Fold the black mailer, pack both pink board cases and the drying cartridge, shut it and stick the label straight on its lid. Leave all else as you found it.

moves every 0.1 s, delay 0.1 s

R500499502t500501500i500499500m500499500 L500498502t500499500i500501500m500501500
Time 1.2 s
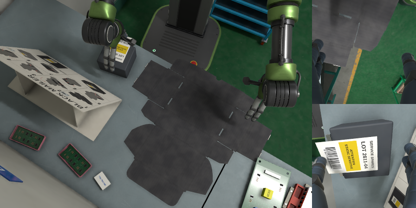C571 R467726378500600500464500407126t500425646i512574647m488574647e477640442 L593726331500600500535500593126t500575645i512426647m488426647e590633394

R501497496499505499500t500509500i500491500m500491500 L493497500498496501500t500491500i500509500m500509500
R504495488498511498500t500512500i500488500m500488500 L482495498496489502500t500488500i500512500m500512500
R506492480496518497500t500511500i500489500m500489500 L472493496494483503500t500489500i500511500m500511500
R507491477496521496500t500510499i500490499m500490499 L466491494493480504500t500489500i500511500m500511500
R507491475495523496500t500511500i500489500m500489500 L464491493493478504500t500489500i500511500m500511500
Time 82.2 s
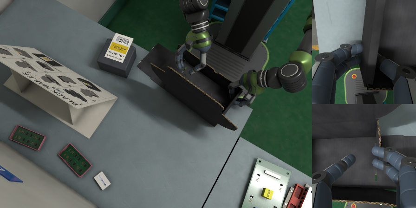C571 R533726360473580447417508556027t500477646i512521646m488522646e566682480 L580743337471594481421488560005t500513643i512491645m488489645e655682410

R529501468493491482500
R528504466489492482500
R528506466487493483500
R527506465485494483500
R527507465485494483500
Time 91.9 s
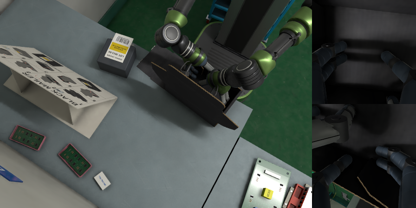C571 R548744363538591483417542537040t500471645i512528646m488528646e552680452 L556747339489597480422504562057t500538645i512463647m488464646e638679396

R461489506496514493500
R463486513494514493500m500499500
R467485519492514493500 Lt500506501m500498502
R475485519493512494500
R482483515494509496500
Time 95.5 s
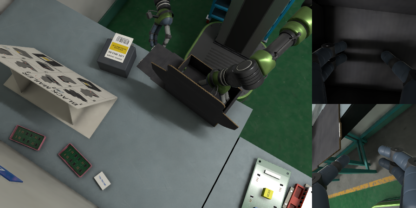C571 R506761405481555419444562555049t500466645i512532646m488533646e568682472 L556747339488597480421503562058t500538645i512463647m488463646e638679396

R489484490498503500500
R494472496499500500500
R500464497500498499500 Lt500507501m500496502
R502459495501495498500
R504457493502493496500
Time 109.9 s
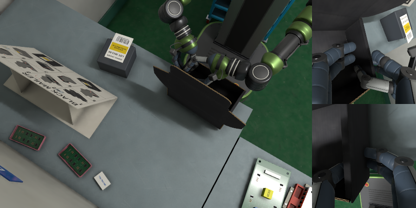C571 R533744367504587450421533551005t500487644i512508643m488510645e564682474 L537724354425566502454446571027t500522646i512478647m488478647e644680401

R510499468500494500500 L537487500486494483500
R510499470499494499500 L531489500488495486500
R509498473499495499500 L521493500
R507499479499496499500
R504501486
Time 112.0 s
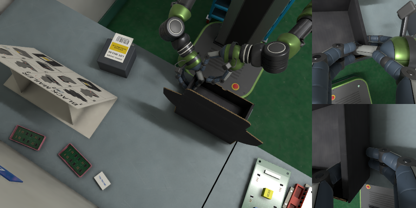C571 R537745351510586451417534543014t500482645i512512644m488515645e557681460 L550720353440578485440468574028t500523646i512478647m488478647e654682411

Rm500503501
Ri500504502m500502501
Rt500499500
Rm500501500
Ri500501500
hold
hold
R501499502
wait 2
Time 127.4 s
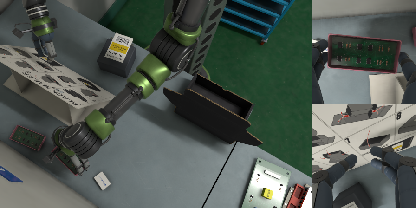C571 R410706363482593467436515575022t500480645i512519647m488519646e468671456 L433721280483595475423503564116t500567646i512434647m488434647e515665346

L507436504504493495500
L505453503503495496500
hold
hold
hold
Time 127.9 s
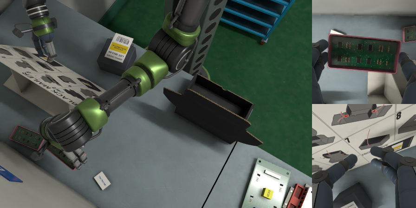C571 R410706363482593467436515575022t500480645i512519647m488519646e468671456 L435702281490597478419505558116t500567646i512434647m488434647e514664345

hold
L501499501
B497499504
B489496516
B478492533
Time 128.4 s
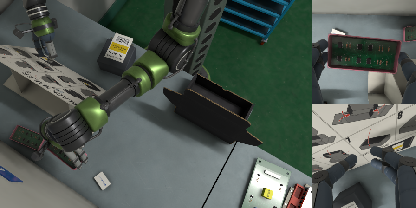C571 R411707362483593467435515575022t500480645i512519647m488519646e468671456 L437702281491597478418505557116t500567646i512434647m488434647e514664345

B468489549
L504496505500500501500 B461486559
B457484565
B457483566
L498500500 B460485561
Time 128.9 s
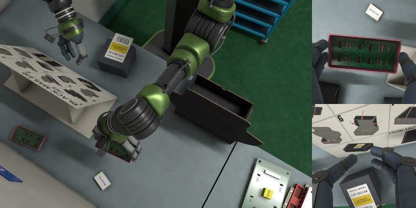C571 R441706360490593463420514558022t500480645i512519647m488519646e474671464 L484701287495597476407504537116t500567646i512434647m488434647e544664367

B467488551
B476491538
B487495521
hold
hold
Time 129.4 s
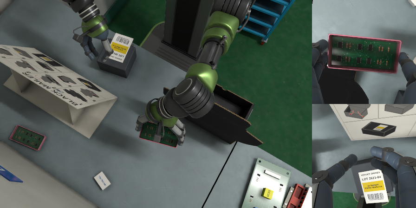C571 R455706361495593462413515548022t500480645i512519647m488519646e476671468 L506701294498597476403504526116t500567646i512434647m488434647e557664380

hold
hold
hold
hold
hold
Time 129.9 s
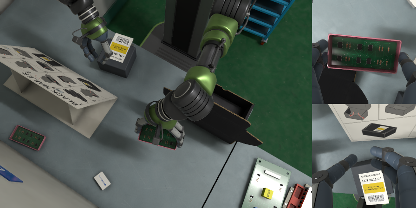C571 R454706361495593463414515548022t500480645i512519647m488519646e476671468 L506701293498597476403505526116t500567646i512434647m488434647e557664380

hold
hold
R500500500 L496492521498505497500
L493483542496510495500
L490476560495515493500
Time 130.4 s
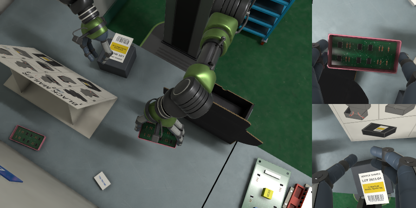C571 R454706360495593463414515548022t500480645i512519647m488519646e476671468 L505701296499597475404506528116t500567646i512434647m488434647e557664381

L489473566495516492500
L488474567495516491500
L489475564495515491500
L493479556495513493500
L498484548495510496500
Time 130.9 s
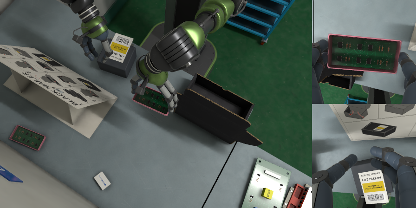C571 R454706361495593463414515548022t500480645i512519647m488519646e476671468 L501691321504594467414520547116t500567646i512434647m488434647e559668395

L508489545494506499500
L516493544492504501500t500492502m500508502
L524497542491501503500
L529500538491500504500
L529505529493499504500
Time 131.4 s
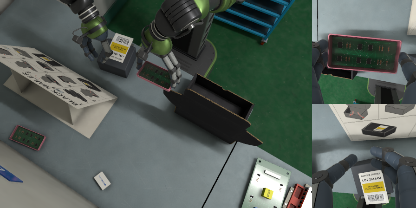C571 R454706361495593463414515548022t500480645i512519647m488519646e476671468 L505687339502590457418525551116t500567646i512434647m488434647e568671410

L528508520496499504500
L528515508498499504500
L531521499501499504500
L537530490503500504500
L543536483505500504500
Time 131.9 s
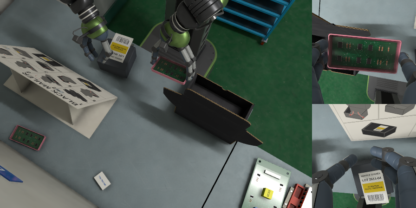C571 R454706361495593463414515548022t500480645i512519647m488519646e476671468 L517692344497589454416522549116t500567646i512434647m488434647e581670425

L548541480506500505500
L549543478507500505500
L550544478507500505500
L550544477507500505500
L550543478506500505500
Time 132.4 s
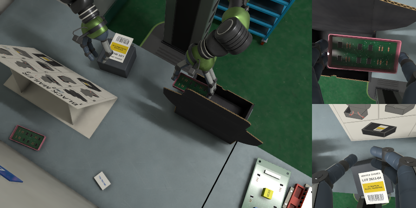C571 R454706361495593463414515548022t500480645i512519647m488519646e476671468 L538711334489592463415511551116t500567646i512434647m488434647e575669430

L548541479506500504500
L538535484505500503500
L525530490
L513532496
L505539499
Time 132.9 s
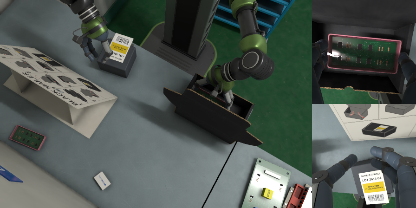C571 R454706361495593463414515548022t500480645i512519647m488519646e476671468 L551725328485594469414503552116t500567646i512434647m488434647e571670423

L501546501
L499548501500500500500
L499542502
L500532501
L501519501
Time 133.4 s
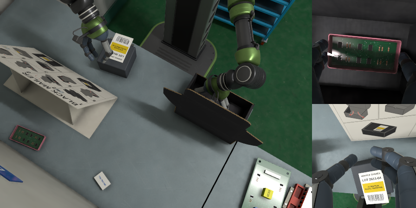C571 R454706361495593463414515548022t500480645i512519647m488519646e476671468 L552743328485594469414503552116t500567646i512434647m488434647e571671421

hold
hold
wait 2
Lt500496501i500504501m500504501
Lt500499500i500500501m500500501
Lt500501500i500498500m500498500
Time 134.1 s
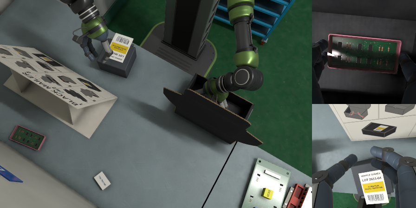C571 R454706361495593463414515548022t500480645i512519647m488519646e476671468 L552747328485594469414503552116t500567646i512434647m488434647e571671419

Lt500503500i500497500m500497500
Lt500504501i500497500m500497500
Lt500505500i500495500m500496500
L500500501i500496500m500496500
Lt500502499
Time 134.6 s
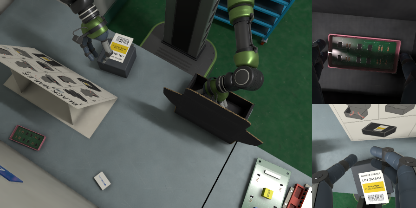C571 R454706361495593463414515548022t500480645i512519647m488519646e476671468 L552747328485594469414503552126t500574646i512427647m488426647e571671419

Lt500501500i500499500
Lt500501500
L500499501t500501500
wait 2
L500478501t500492500i500509500m500508500
L500458501t500488500i500512500m500512500
L501442501i500511499
L501441501t500490499i500510499m500510499
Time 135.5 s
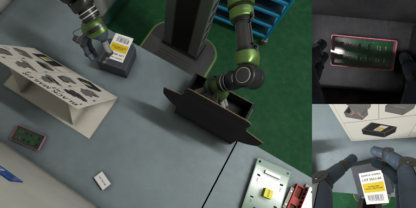C571 R454706361495593463414515548022t500480645i512519647m488519646e476671468 L552741328485594469414503552117t500568646i512434647m488433648e571671421

L498450503499500499500t500490500i500511500m500510500
L493461506498500498500t500489499i500511500m500511499
L482464513494501496500t500496500i500506500m500504500
L472461519491501493500t500496500i500504500m500504500
L464456525488502492500t500497500i500502500
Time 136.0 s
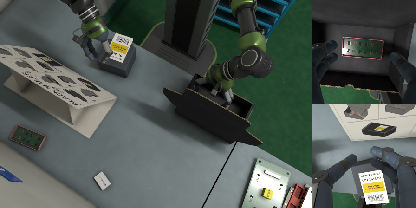C571 R454706361495593463414515548022t500480645i512519647m488519646e476671468 L549720330488593466415508552088t500554645i512449646m488448647e572670428

L461453527487501492500t500493500i500505500m500505500
L459452526485499495500t500499500i500502500m500501500
L459451523484496498500t500499500i500500501m500501500
L459451520483494502500t500501500i500499500
L459451517483492505500i500499500
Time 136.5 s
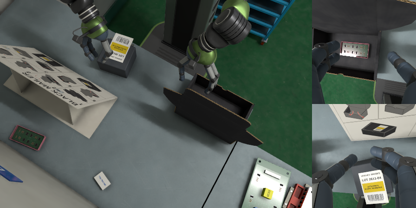C571 R454706361495593463414515548022t500480645i512519647m488519646e476671468 L533701339497585448415526547081t500550646i512451647m488451647e583667438

L460453514484493508500
L460456510485494509500
L459458503486496511500
L456458496486497513500
L454458492487499515500
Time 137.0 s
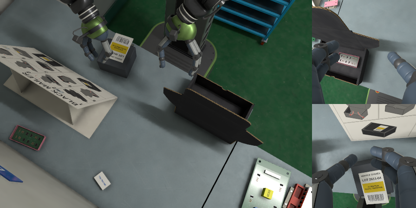C571 R454706361495593463414515548022t500480645i512519647m488519646e476671468 L518685343496573432410526534082t500550646i512451647m488451647e591666435

L455460491488499515500
L467470493491500511500
hold
hold
hold
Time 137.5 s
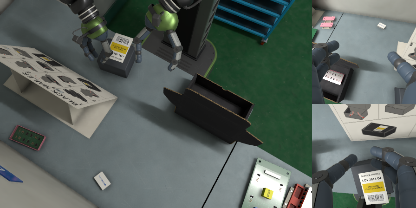C571 R454706361495593463414515548022t500480645i512519647m488519646e476671468 L502671339486561422406515529082t500550646i512451647m488451647e588668427

L500499501
hold
B501501497
B504502490
B507505479
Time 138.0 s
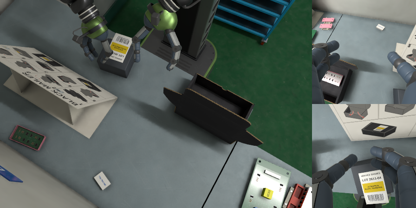C571 R454706361495593463414515549022t500480645i512519647m488519646e476671468 L501670339484560422406515530082t500550646i512451647m488451647e588668426

B511508467
B516510456
L501500499 B520512447
B522514439
B524515432
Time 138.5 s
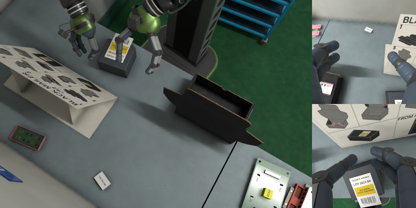C571 R442706365490593464421515559022t500480645i512519647m488519646e478671468 L486670337474560425411515542082t500550646i512451647m488451647e583668412

B526516427
B527516423
B528516421
B528516422
B528517424
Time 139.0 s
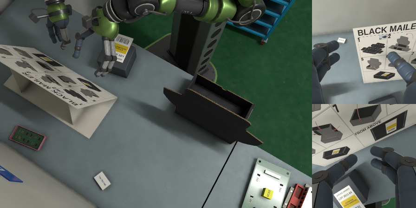C571 R416706379479593468443515581022t500480645i512519647m488519646e482671466 L449670339453561436428515567082t500550646i512451647m488451647e563668378

B526516427
B524515433
B521513440
B519511448
B515509457
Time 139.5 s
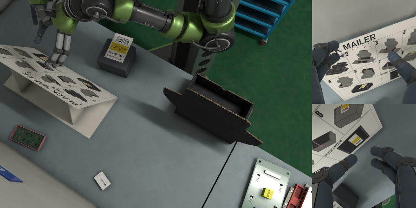C571 R398706396472593475465515593022t500480645i512519647m488519646e484671464 L420670349438561450447515584082t500550646i512451647m488451647e541668359

B511508467
B507505479
B503502490
hold
hold
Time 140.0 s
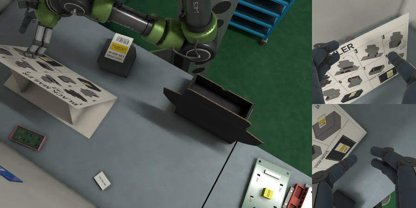C571 R393706403470593477473515595022t500480645i512519647m488519646e485671464 L411670354434561456455515588082t500550646i512451647m488451647e535668355

hold
hold
hold
L490501480504502498500
L480502461507505496500
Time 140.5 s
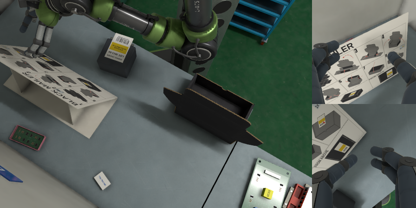C571 R393706404470593477473515595022t500480645i512519647m488519646e485671464 L411670355434561456455515588082t500550646i512451647m488451647e535668355

L472502445510507495500
L469503439511508494500
L468502437511508495500
L468502437511508495500
L470501439511507495500
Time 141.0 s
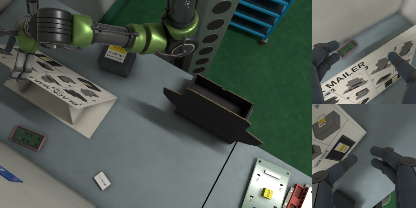C571 R393706404470593477473515595022t500480645i512519647m488519646e485671464 L401672336435570470463506593082t500550646i512451647m488451647e517671359

L474502444510507495500
L481504454508506496500
L489508465506505498500
L497516473504505500500
L503524477503506502500
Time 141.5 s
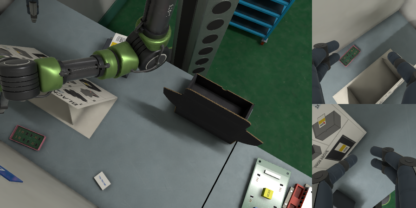C571 R393706403470593477473515595022t500480645i512519647m488519646e485671464 L390674314437577486472495596082t500550646i512451647m488451647e497669347

L511537478503508505500
L518548478503509507500
L523557478504510508500
L525559477504511508500
L525560477503511508500
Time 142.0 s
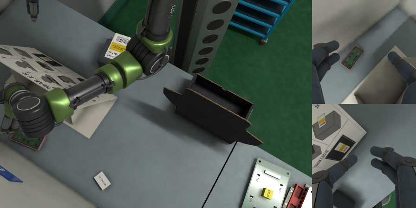C571 R393706404470593477473515595022t500480645i512519647m488519646e485671464 L395692304431572498486488598082t500550646i512451647m488451647e500669345

L523559479501511507500
L517556483498509505500
L511555488494507503500
L504557492489505500500
L500563495485504498500
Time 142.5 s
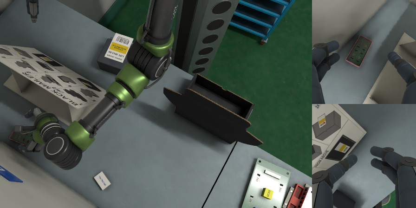C571 R393706403470593477473515595022t500480645i512519647m488519646e485671464 L402716297426566507500489599082t500550646i512451647m488451647e499668340

L497566497482504497500
L497564498481504497500
L499546499486503497500
L500525500
L501508500496500499500
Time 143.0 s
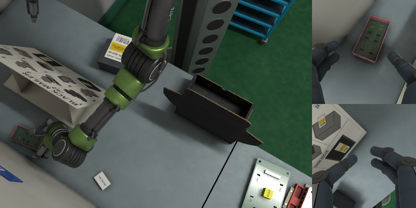C571 R393706404470593477473515595022t500480645i512519647m488519646e485671464 L401739295428569497505509599082t500550646i512451647m488451647e496667338

hold
hold
L500499500500500500500
L500499500
hold
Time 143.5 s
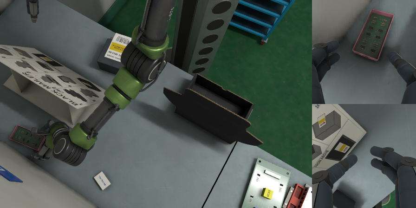C571 R393706404470593477473515595022t500480645i512519647m488519646e485671464 L401741295428569495505513599082t500550646i512451647m488451647e495667339

hold
hold
hold
L501498501
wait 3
L496505503500500504500
L491511505500500509500
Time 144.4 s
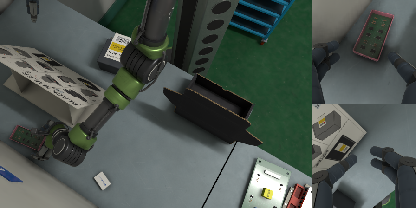C571 R393706404470593477473515595022t500480645i512519647m488519646e485671464 L401741295428569495505512599082t500550646i512451647m488451647e495667338

L487514506499501511500
L487514506499501511500
L488512506499501510500
L490510506500500508500
L493506504500500505500
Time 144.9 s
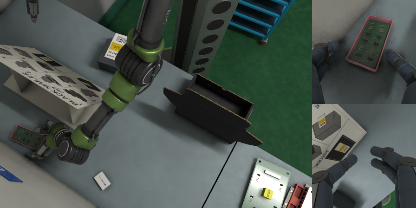C571 R393706403470593477473515595022t500480645i512519647m488519646e485671464 L396746297419559495504514599082t500550646i512451647m488451647e492666335

hold
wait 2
Lt500501500
hold
L501500501t500492500i500508500m500508500
Lt500488500i500512500m500512500
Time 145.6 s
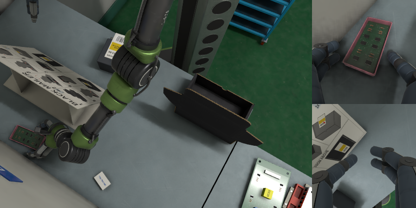C571 R393706403470593477473515595022t500480645i512519647m488519646e485671464 L394747297417556496504513599081t500549645i512451647m488451647e490665333

Lt500488500i500512500m500512500
Lt500489500i500511500m500511500
Lt500497500i500503500m500503500
Lt500495499i500503499m500504499
Lt500492499i500503499m500506499
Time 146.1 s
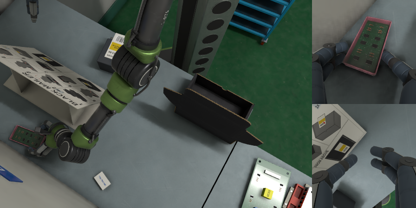C571 R393706404470593477473515595022t500480645i512519647m488519646e485671464 L394747297417556495504514599058t500538646i512465647m488461647e490665334

Lt500493499m500507499
Lt500491499i500505500m500510499
L503499500m500511499
L508498499500499498500t500491499
L513498497500499496500i500502500m500512499
L519498496500498493500i500502500m500513499
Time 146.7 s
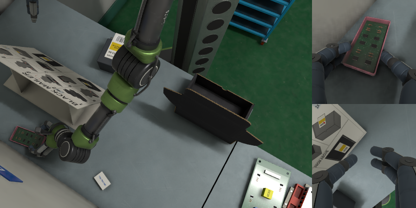C571 R393706403470593477473515595022t500480645i512519647m488519646e485671464 L395747297418557495504514599053t500536645i512471646m488461647e490665334

L525498494500497491500
L530498492501495489500
L535498491501493487500
L537498491501491486500
L538498491502488486500
